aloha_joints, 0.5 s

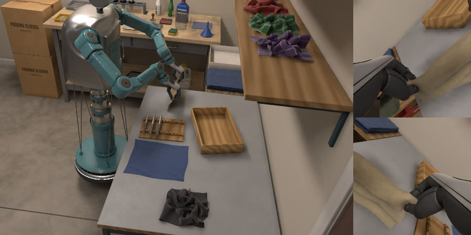R joints 54 28 -71 100 21 -78 68, 510 -98 896, 0 0 -100, 100 0 0, 2, tips 15 38 123, 21 55 125, 4 56 125. L joints 64 32 -84 102 26 -74 76, 510 113 895, 0 0 -100, -100 0 0, 0, tips 13 -42 122, 22 -54 126, 4 -46 122. Torso joints 365. Base. Camera 683 -1730 1960, -7 80 -59, 99 13 6
[1.117, 0.562, -1.465, 1.775, 0.461, -1.287, 1.334, 0.00, 0.013, -0.042, 0.122, 0.022, -0.054, 0.126, 0.004, -0.046, 0.122, 0.949, 0.485, -1.246, 1.754, 0.364, -1.369, 1.187, 0.02, 0.015, 0.038, 0.123, 0.021, 0.055, 0.125, 0.004, 0.056, 0.125, 0.365, 0.000, 0.000, 0.000]

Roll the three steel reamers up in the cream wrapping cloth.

[1.128, 0.561, -1.455, 1.770, 0.476, -1.289, 1.320, 0.00, 0.019, -0.069, 0.109, 0.019, -0.030, 0.114, 0.005, -0.043, 0.120, 0.960, 0.484, -1.237, 1.750, 0.377, -1.374, 1.176, 0.00, 0.019, 0.068, 0.109, 0.020, 0.034, 0.115, 0.005, 0.044, 0.120, 0.365, 0.000, 0.000, 0.000]
